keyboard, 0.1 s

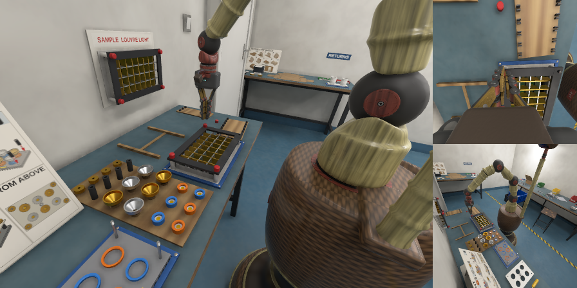R -23 311 781, 0 100 0, 93 0 -36, 1. Base. Camera 412, 4 50 86, 100 -7 0

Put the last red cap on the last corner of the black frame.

> d9 r1 w22 z25
